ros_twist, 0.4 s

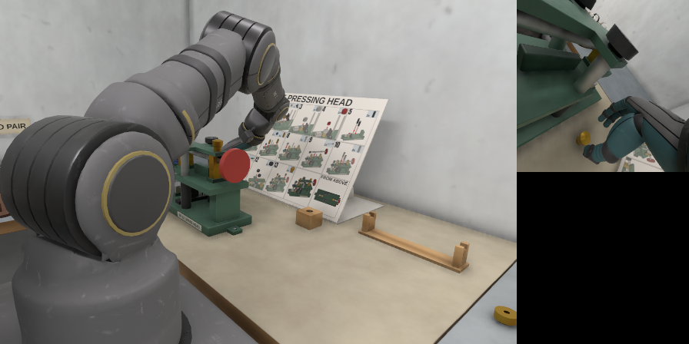R 471 381 880, 0 0 -100, -26 96 0, 42, tips 13 12 104, 18 67 106, 3 67 105. Base. Camera -16 -294 1117, 63 73 -25, 76 -64 3

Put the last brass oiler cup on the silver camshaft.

twist: {linear: {x: -0.001, y: -0.001, z: -0.069}, angular: {x: 0.00, y: 0.00, z: 0.00}}
gripper: {position: 0.043}
thumb: {thumb_x: 0.000, thumb_y: 0.000, thumb_z: 0.000}
index: {index_x: 0.000, index_y: 0.000, index_z: 0.000}
middle: {middle_x: 0.000, middle_y: 0.000, middle_z: 0.000}
cmd_vel: {linear: {x: 0.000, y: 0.000}, angular: {z: 0.000}}
